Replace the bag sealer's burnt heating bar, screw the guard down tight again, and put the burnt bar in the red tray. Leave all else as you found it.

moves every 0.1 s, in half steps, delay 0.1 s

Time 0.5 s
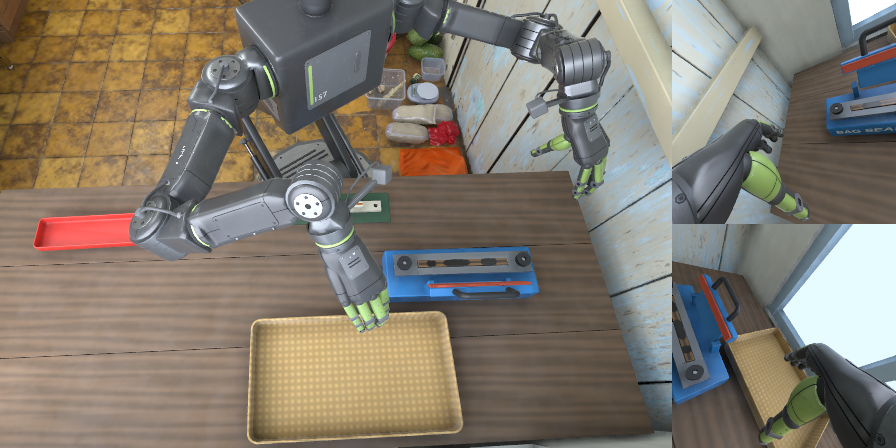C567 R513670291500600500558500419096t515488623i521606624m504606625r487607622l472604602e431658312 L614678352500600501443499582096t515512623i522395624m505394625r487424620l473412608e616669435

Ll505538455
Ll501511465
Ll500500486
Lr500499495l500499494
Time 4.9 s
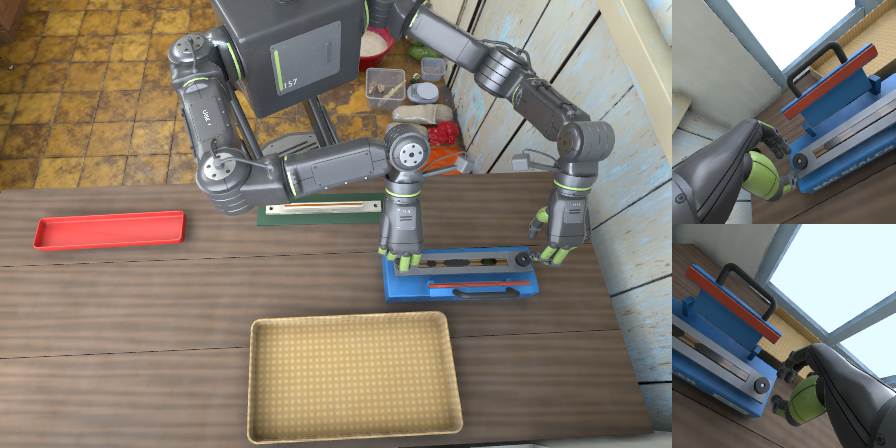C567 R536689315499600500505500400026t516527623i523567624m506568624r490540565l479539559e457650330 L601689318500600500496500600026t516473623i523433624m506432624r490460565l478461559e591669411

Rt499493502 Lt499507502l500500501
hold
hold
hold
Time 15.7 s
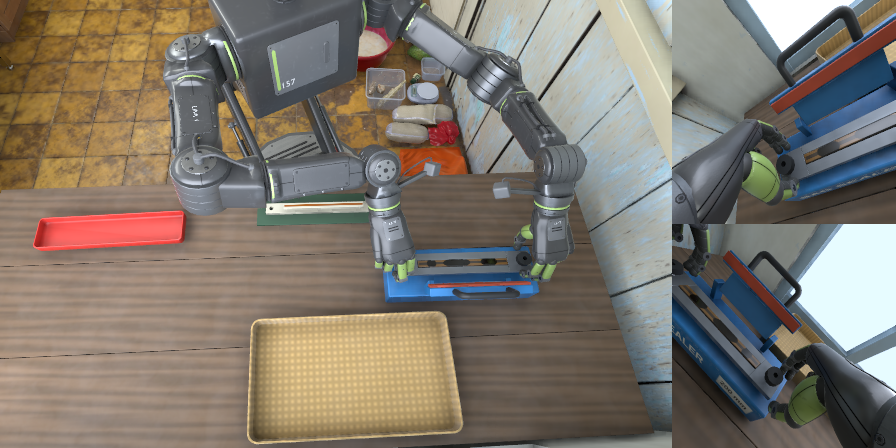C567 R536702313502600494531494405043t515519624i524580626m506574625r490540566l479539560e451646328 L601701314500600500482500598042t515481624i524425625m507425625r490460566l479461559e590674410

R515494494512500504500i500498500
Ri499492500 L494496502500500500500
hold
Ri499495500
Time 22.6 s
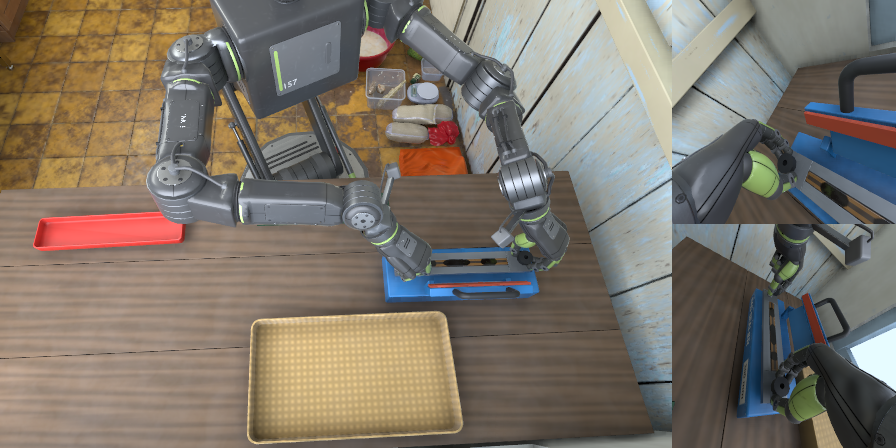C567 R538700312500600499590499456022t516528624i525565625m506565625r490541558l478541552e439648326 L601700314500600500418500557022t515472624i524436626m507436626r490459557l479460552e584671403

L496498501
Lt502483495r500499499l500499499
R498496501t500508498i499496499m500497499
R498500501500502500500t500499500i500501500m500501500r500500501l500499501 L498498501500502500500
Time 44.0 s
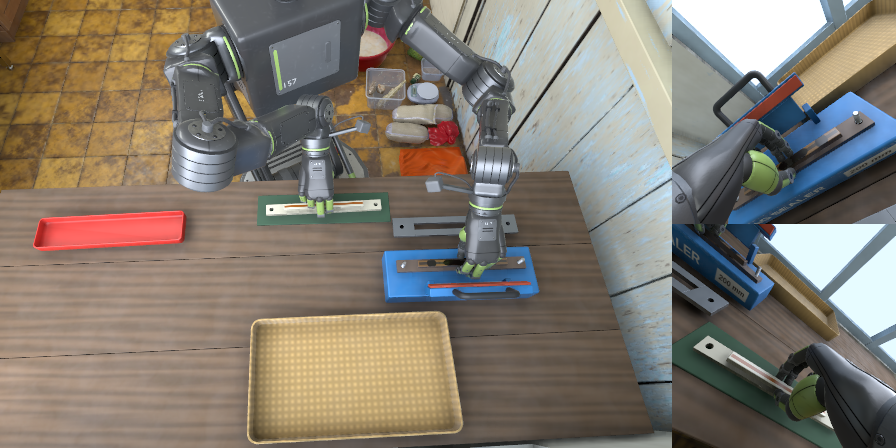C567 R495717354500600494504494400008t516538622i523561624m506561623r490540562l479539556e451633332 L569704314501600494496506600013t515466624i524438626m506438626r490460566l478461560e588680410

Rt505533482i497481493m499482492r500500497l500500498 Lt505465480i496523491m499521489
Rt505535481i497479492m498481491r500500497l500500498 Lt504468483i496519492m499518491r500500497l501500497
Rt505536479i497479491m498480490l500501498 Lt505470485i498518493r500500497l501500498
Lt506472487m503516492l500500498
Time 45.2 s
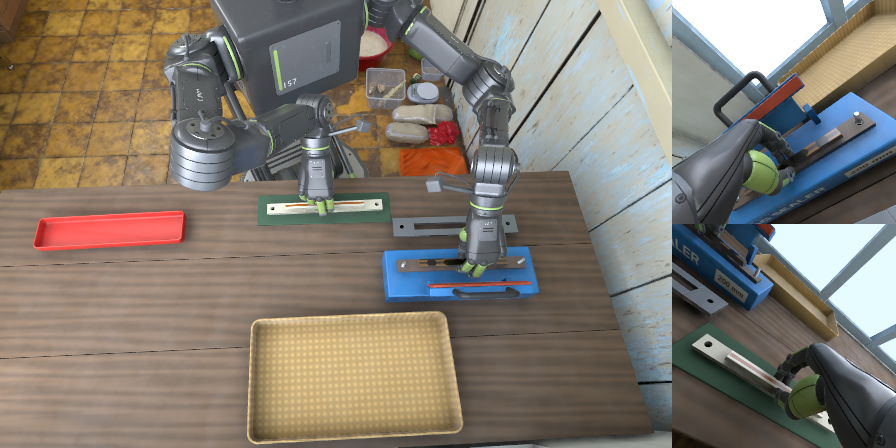C567 R495716354500600494504494400008t518537623i525560625m508560624r490542556l478542551e451632332 L569704313500600494496506600009t515466624i524442625m506441625r490459557l478459552e588680410

R496468501t502528486m499487493 L498466501r499499499l500499499
R499464503 L499464503t502482493m500509496r500499499
R499456503 L500460506t501483494m500508496r500498499
R499448498t502531485i497483493m500485493 L499460513t501485495i498508497m500508497
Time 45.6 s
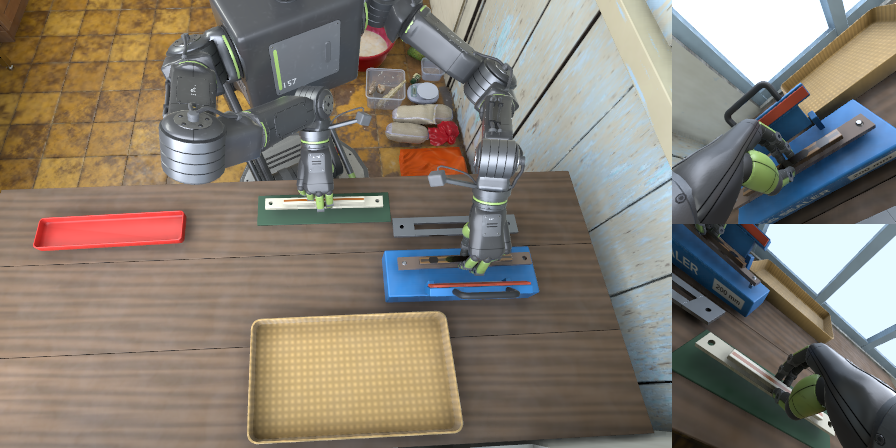C567 R495710354500600494504494400008t517537623i524560625m506560624r490542556l478542551e448628333 L569697313501600494496506600009t515465624i524442626m506441625r490458556l478458551e588677409

R500450483t502532483i497482492m500485492 L501472540t501487496m500507497
R501456470 L505486571t501488496i499507497
R503464460 L506498592t501489496i499506498m500506497
R503468454t502531484i496484493 L506502603
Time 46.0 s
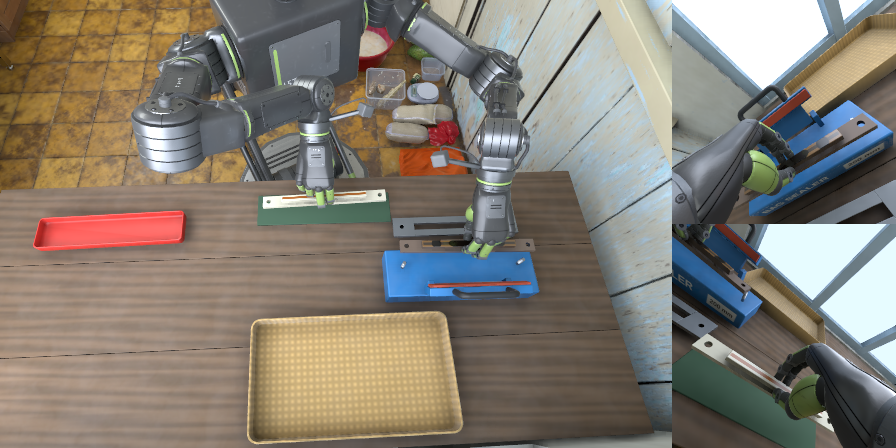C567 R496700350500600494504494400008t517537623i525559624m507560624r490542556l478542551e440623334 L570692321501600493496507600009t515466624i524442625m507441626r490457555l478458551e592676414

R502470452e458492502 L507506605t501487496
R503470454t502530485i495484494m498486493e465492503 L506508603t502484495i499508498m499507497e534502592
R508470454e473496502 L506510603t502482494i498509497m499508496
R518472454e487498501 L505510599
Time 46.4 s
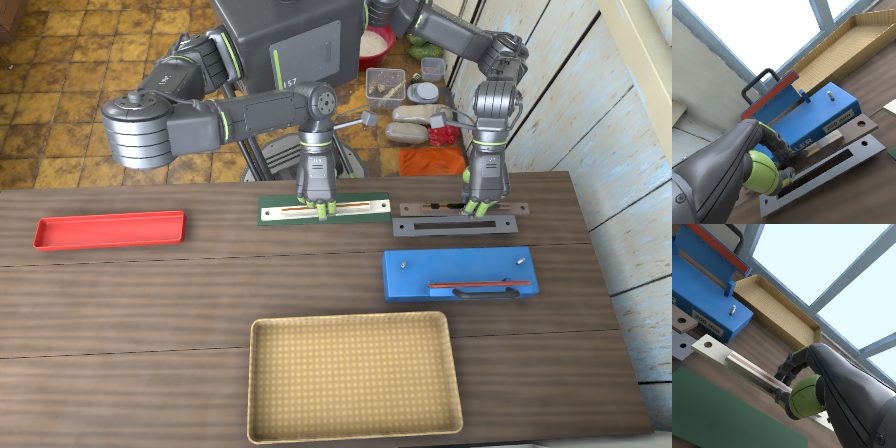C567 R497693339500600494504494400008t517537623i523560625m507560624r490542556l478542551e430622334 L571694346501600493496507600009t515466624i524442626m507441625r490457555l478458551e602678439

R551476465 L504518576t502485495i498508497m499507497
R581482476 L501524547t502487496i499507497
R597490489 L500528522m500506497
R600494497 L500526506
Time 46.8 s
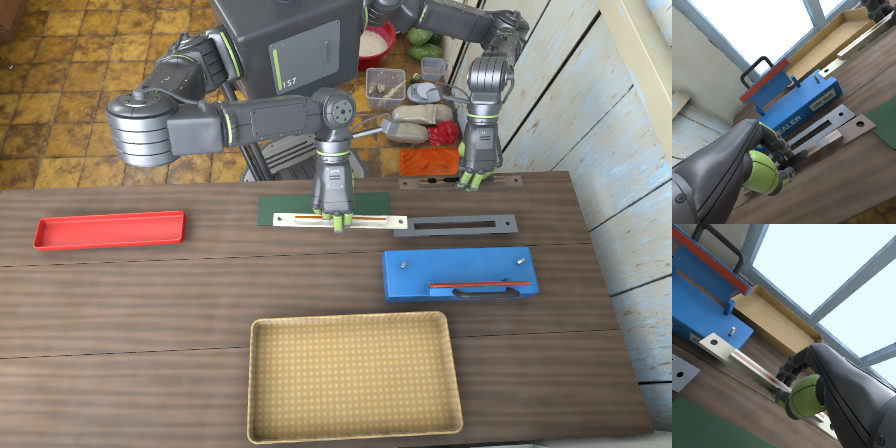C567 R510689331500600494504494400008t517538623i522561625m506560624r490542556l478542551e441622335 L572698360501600493496507600009t515466624i524442626m506441625r490457555l478458551e604679451

R596494498 L498524501t502484495m500507497
R586494500 L498522501t502483494i498508497
R567494501 L496516501m499508497
R546494501 L496510501
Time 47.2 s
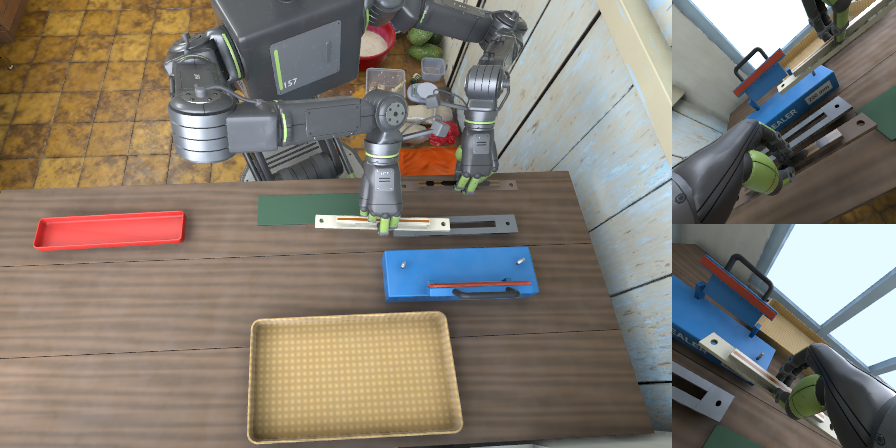C567 R529688331500600494504494400008t517538623i522561625m506560624r490542556l478542551e455623338 L573704360500600494496506600009t515466624i524442625m507441625r490457555l478458551e604680453

R522496500t501529486
hold
hold
hold
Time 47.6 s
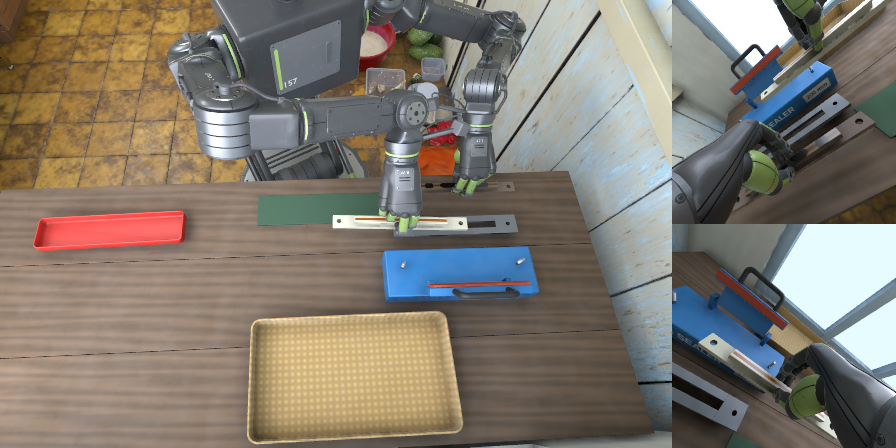C567 R535688331500600494504494400008t517537623i522561625m506560624r490542556l478542551e461624340 L572705360500600494496506600009t515466624i523442625m506441626r490457555l478458551e603681453

hold
Rt501528486i499484493 Lt501484494m500507496
hold
hold
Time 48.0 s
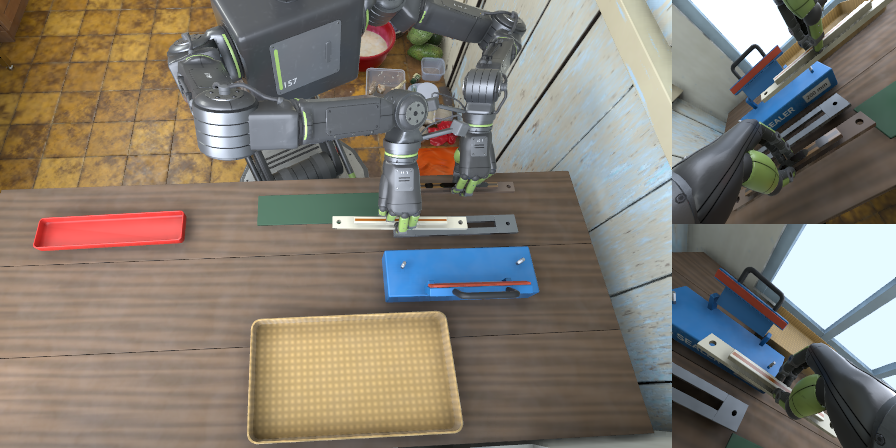C567 R535688331500600494504494400008t516537623i523560625m506560624r490542556l478542551e461624340 L572705360500600494496506600009t515466624i523442625m507441625r490457555l478458551e603681453

hold
R496496501 Lt502482494i499510497m499509496
R496496500 Lt502481493m499510496
Li498510496
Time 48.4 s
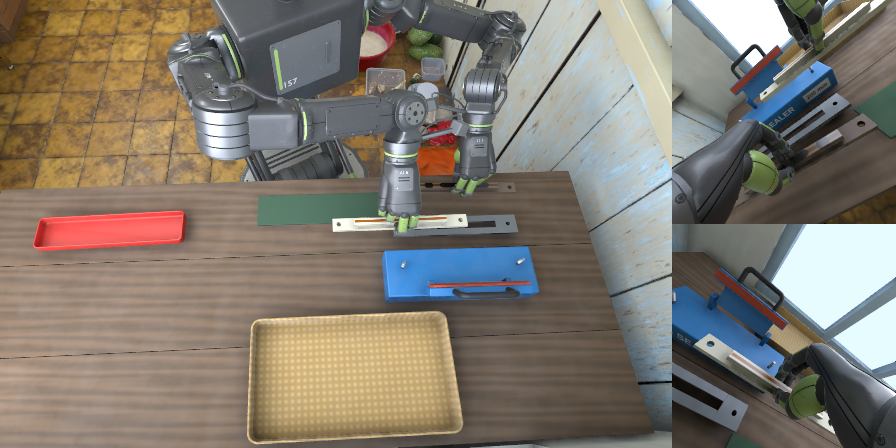C567 R535688331500600494504494400008t516537623i524560625m506560624r490542556l478542551e461624339 L572705360500600494496506600009t515465624i524442626m507441625r490457555l478458551e603681453

Lt502483494i498509496m499509496
Lt502484495i498508497m499508496
Lt502485495
R500496500 L498500501t502483494
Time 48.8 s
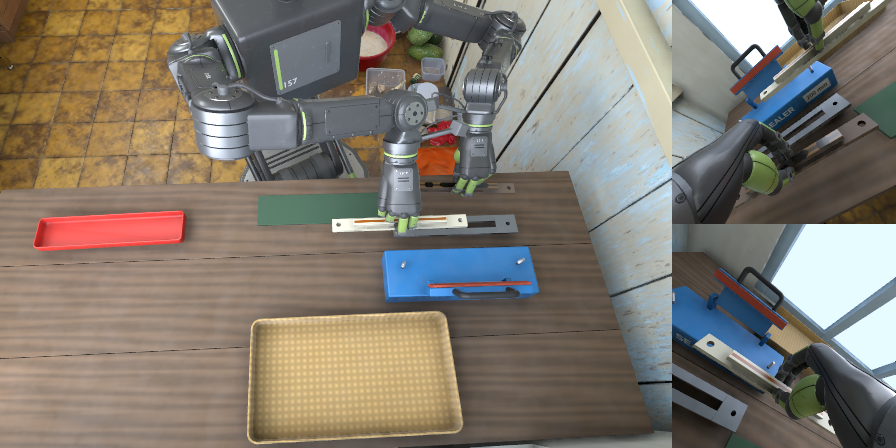C567 R535688331500600494504494400008t516537623i524560625m506560624r490542556l478542551e461624339 L572705360500600494496506600009t515466624i524442625m507441625r490457555l478458551e603681453

R518500491 L498518501
R541504479 L498536501t502484494
R561508469501500502500 L498544501
R572508465e563538518 L498542501
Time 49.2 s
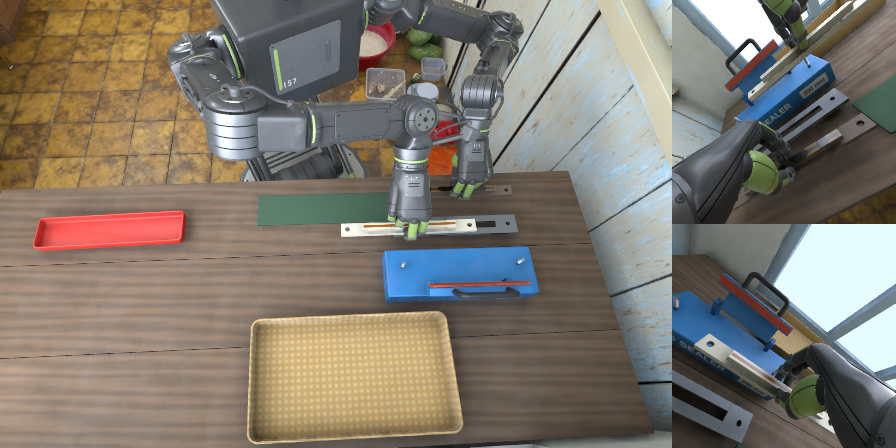C567 R541689328500600494504494400008t516537623i524560625m506560624r490542556l478542551e464626340 L572711360500600494496506600009t515466624i524442625m507441625r490457555l478458551e603682454

R576510463e566562515 L498532501
R575510462e569576518 L498520501t502483494i498509497
R573512462e572574530 L496508501t502482494m499508496
R568510465498500501500e572566547
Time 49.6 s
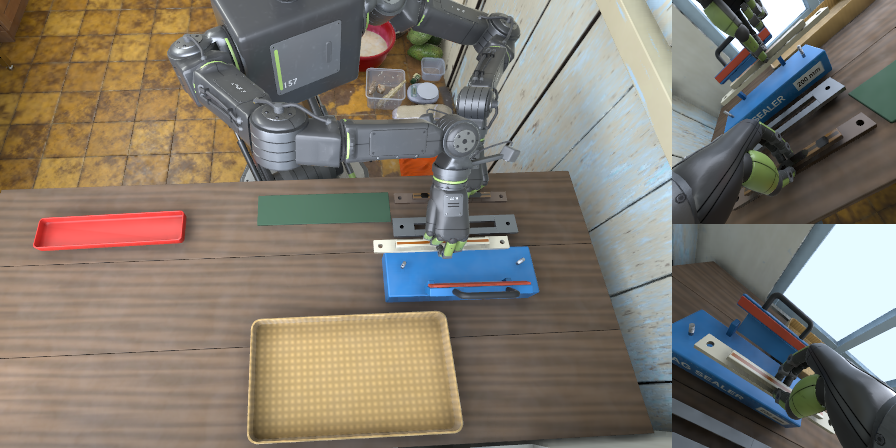C567 R559692319499600494505494400008t516537623i524560625m506560624r490542556l478542551e478638344 L573718360500600494496506600009t515466624i523442625m507441625r490457555l478458551e602685456

R552508473
R534506482 L498500501
R516498491
hold
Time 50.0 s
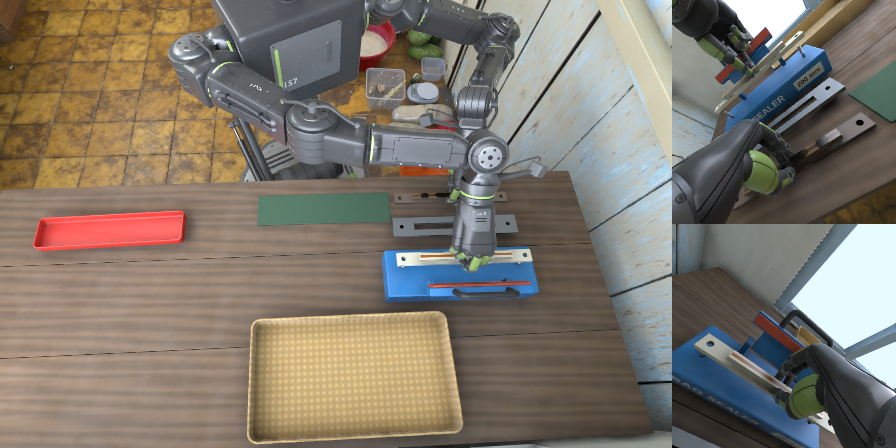C567 R569694314498600494505494400008t516537623i524560625m506560624r490542556l478542551e491648354 L573718360500600493496507600009t515465624i523442626m506441625r490457555l478458551e602685456

hold
hold
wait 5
R498500501t501529485m499485492
R500504500
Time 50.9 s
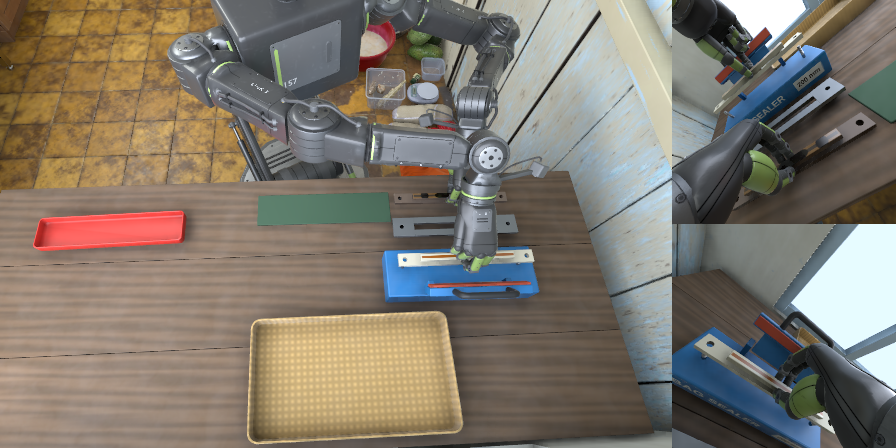C567 R570693314499600493505493400008t516537623i524560625m506560624r490542556l478542551e492648354 L572718360500600493496507600009t515465624i523442626m506441625r490457555l478458551e602685456

R500506500
R500506500
R500506500
R500508500
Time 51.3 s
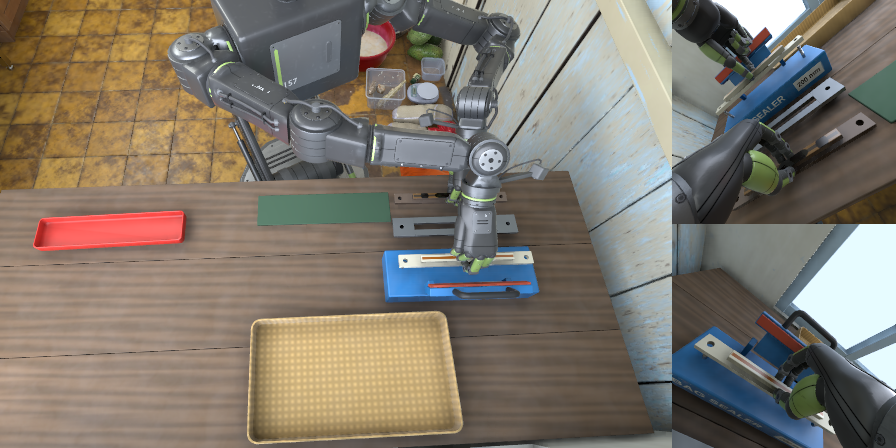C567 R570695314499600493505493400008t516537623i524560625m505560624r490542556l478542551e492649355 L572718360500600494496507600009t515465624i523442626m506441625r490457555l478458551e602685456

R498508501500500500500
R496506501
R496506501
R498508501e505516502 Lt502483494
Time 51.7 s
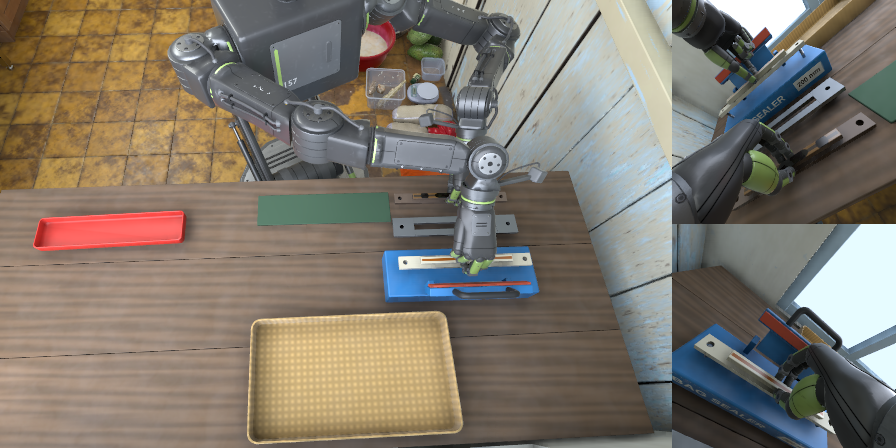C567 R570697314499600493505493400008t516537623i524560625m505560624r490542556l478542551e493651355 L572718360500600494496507600009t515465624i523442626m506441625r490457555l478458551e602685456

R498508501t501530485i497483493m500484492e503518501
R496508501
R496506501
R496508501
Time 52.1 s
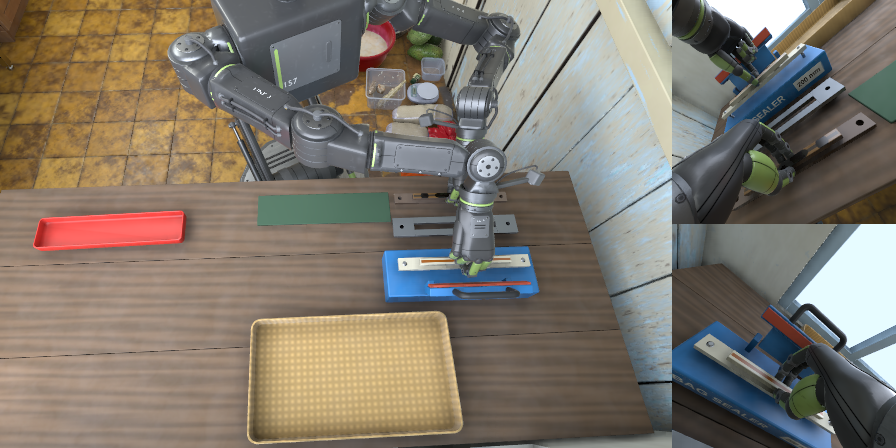C567 R570700314499600493505493400008t516537623i524560625m507560624r490542556l478542551e493653355 L572718360500600494496506600009t515465624i523442626m506441625r490457555l478458551e602685456

R498508501t501529485i497484493m498486492
R498506501500500500500
R498506501t501528486i497484494
R496506501t502530485i497484493m500485492
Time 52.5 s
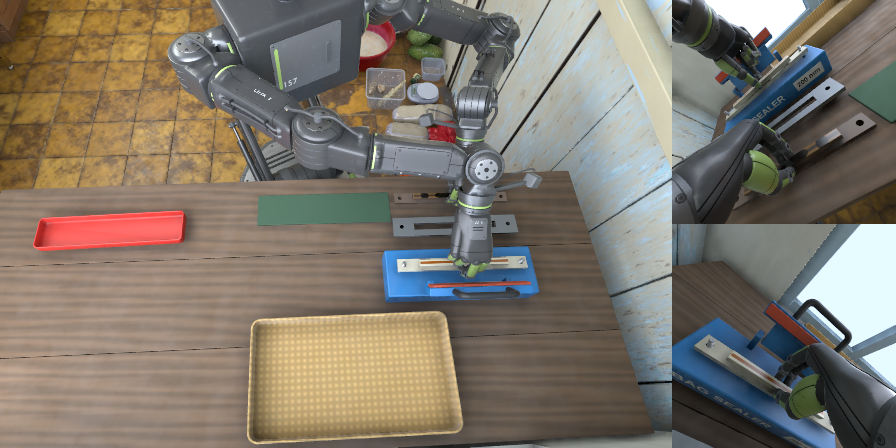C567 R570702314499600493505493400008t516537623i524560625m506560624r490542556l478542551e493654355 L572718360500600494496506600009t515465624i523442626m506441625r490457555l478458551e602685456

R496508501t502531484i496483493m500484492
R498512501
R498498501 L498498501
hold
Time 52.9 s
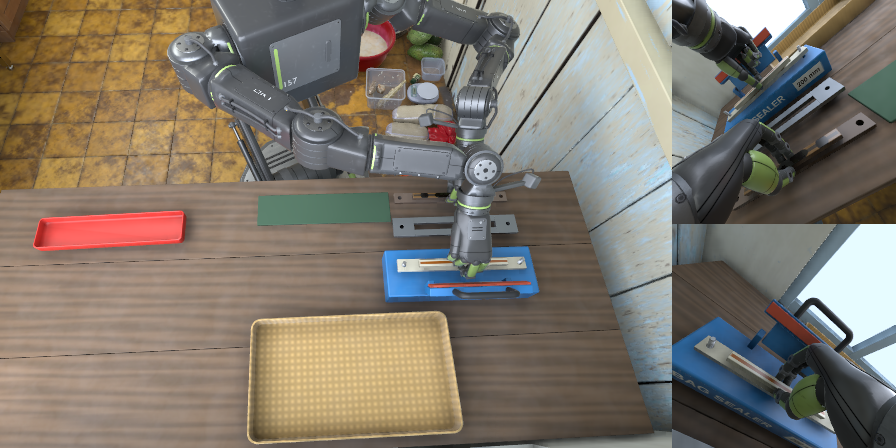C567 R571703314499600493505493400008t516537623i522560625m507560624r490542556l478542551e493655355 L572718361500600494496506600009t515465624i523442626m506441625r490457555l478458551e602685456

hold
hold
hold
hold
